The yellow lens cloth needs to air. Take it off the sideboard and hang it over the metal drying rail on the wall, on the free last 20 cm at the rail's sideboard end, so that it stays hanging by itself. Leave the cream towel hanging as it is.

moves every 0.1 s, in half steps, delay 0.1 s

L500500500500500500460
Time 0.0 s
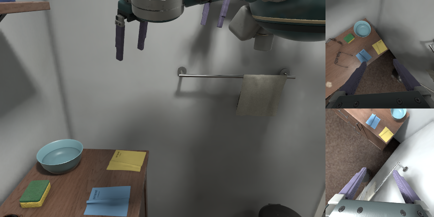C525 R542528482481598490449499586080e602492502 L475541419484594529557485581080e495501350

R503514494 L497504503500500500460
R505534487 L494510506499502501460
R508558476 L490516510499504501500
R511578468 L484520512500506503460
R512592461 L481526515498506504500
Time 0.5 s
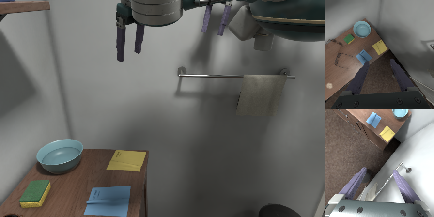C525 R544536478481598490449499586080e604496503 L473543421484594529558485580058e495503352

R514598459 L478532518498508504500
R514598459 L477534519498508504500
R514598459 L474536522498508507500
R514598459 L474538522498510507500
R514598459 L473538523497510506500
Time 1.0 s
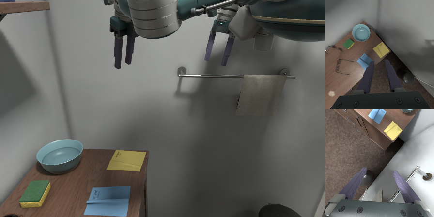C525 R547562468481598490449499586080e607510501 L467552426482594529564489576031e494508357

R514598459 L473538521497508506500
R512596461 L474538522500508506500
R514596459 L474538522500510506500
R514598459 L473536523497510506500
R514598459 L473536523497508506500
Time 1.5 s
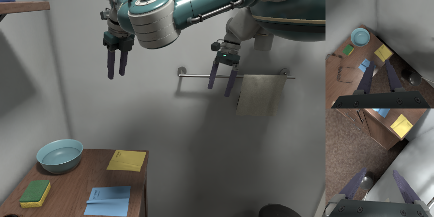C525 R551587457481598490449499586080e608524495 L460562432481594529571493570031e494514364

R514598459 L474538522498508507500
R512596461 L475536521500508506500
R514598459 L477532519498508504500
R514594462 L480528516498508504500
R514592462 L483524514498506504500
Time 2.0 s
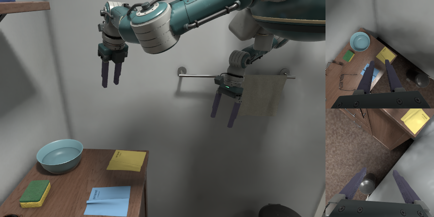C525 R554613446481598490449499586080e609536484 L454571437479594528576498565031e494518372

R511578468 L486518511498504504500
R508558476 L490514510500504503500
R506534486 L493510507
R502514493
R500502500
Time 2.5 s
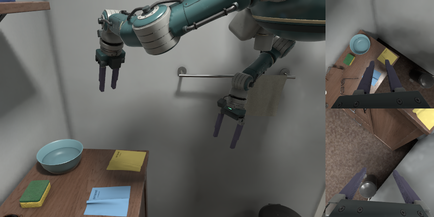C525 R556629440481598490449499586080e608543474 L451575439478593528579500562031e495519376

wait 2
R500500500
R500506500 L500506500
R500514500e497512503 L500514500e500516500
R500524500e498524504 L500524500e500528500
R500534500e498536504 L500534500e499538499
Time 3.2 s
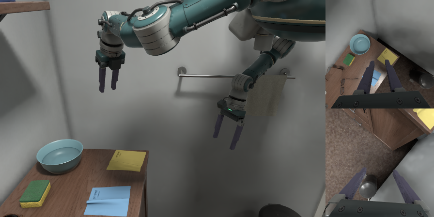C525 R556631440481598490449499586080e607544473 L451576439478593528579500562031e495520376

R500542500e500542500 L500542500e500542500
R500550500e500546497 L501550499e500546500
R500554500e497546494 L500554500e501548501
R499552499e499544496 L500552500e501546501
R500546500e499544499 L500546500e500544500
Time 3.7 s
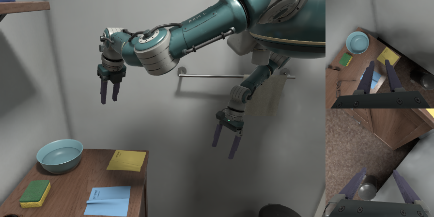C525 R556642440481598490449499586080e607555473 L451588439478593528579500562031e495531376

R500542500e500544500 L500544500e500544500
R500540500e501542501 L500540500e500542500
R500542500e500542500 L500540500e500542500
R500540500e501542501 L500540500e499542499
R500542500e501544501 L500544500e500542500
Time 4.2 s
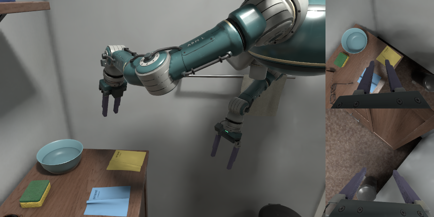C525 R556654440481598490449499586080e607566473 L451600439478593528579500562031e495543376

R500546500e500544500 L500544500e500544500
R500544500e500544500 L500542500e500544500
R500544500e500544500 L500544500e500544500
R500540500e501542501 L500542500e500542500
R500542500e500542500 L500542500e500542500
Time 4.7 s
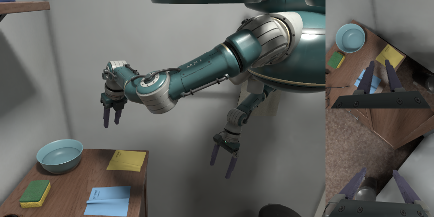C525 R556665440481598490449499586080e607578473 L451611439478593528579500562031e495554376

R500544500e500544500 L500544500e500544500
R500544500e500544500 L500544500e500544500
R500542500e501544501 L500542500e500544500
R500542500e501544501 L500542500e500544500
R500546500e500544500 L500546500e500544500
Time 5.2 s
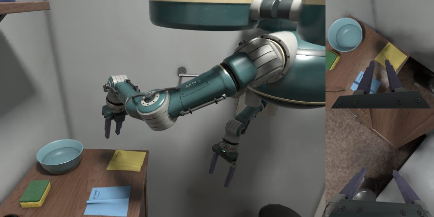C525 R556676440481598490449499586080e607589473 L451622439478593528579500562031e495565376

R500544500e500542500 L500542500e500542500
R500540500e500542500 L500540500e500542500
R500540500e501542501 L500540500e500542500
R500536500e501540504 L500536500e499540499
R500528500e501538507 L500528500e499536499
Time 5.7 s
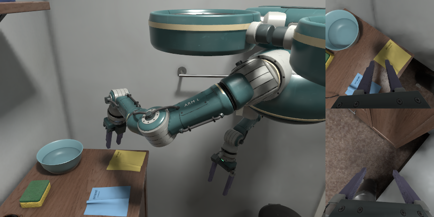C525 R556687440481598490449499586080e607600473 L451633439478593528579500562031e495577376

R500518500e503524506 L500518500e499524499
L500508500
hold
hold
hold
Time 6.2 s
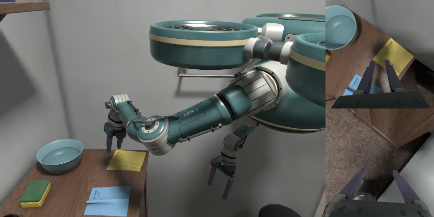C525 R556691440481598490449499586080e607605474 L451637439478593528579500562031e495582376

L497522503
L493544504
L493558507
L494560508e504508524
L494556508e497492523
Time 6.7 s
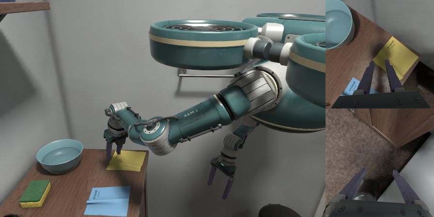C525 R556692440481598490449499586080e607605474 L449646440478593528579500562031e496584379

L493548507e491480522
L494540506e491478522
L497534506500500500500e491474528
L504528507e491470528
L499520501e491466531
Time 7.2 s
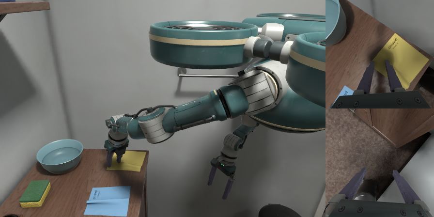C525 R556692440481598490449499586080e607605474 L448658442478593528579500562031e494580385

L494512494499498501500e494476520
L495508491
L503508494497500500497
L503508494497500500509
hold
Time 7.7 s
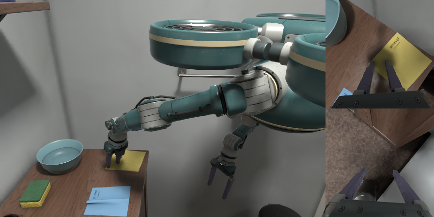C525 R556692440481598490449499586080e607605474 L447659443477593528578500563032e493574390

hold
hold
hold
hold
hold
L506508494499502499500
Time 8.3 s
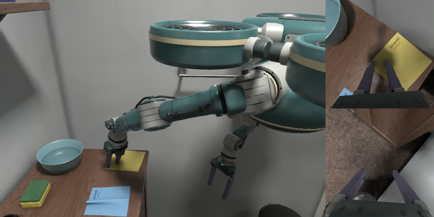C525 R556692440481598490449499586080e607605474 L447659443476593528578501563031e493574390

hold
hold
L506508497497500500492
L506508497499500499490
L506508497499502499490
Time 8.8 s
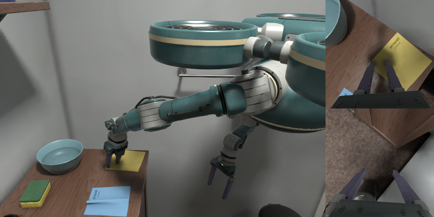C525 R556692440481598490449499586080e607605474 L447659443476593529578500563030e493574389

hold
L506508497500502500490
L504508496500500500490
L506508494499500499492
L507510496497500500494
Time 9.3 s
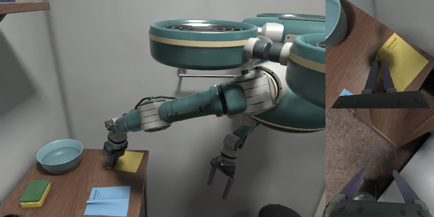C525 R556692440481598490449499586080e607605474 L447659443476592530578500562007e493575389

hold
hold
L506508497499502499500
hold
hold
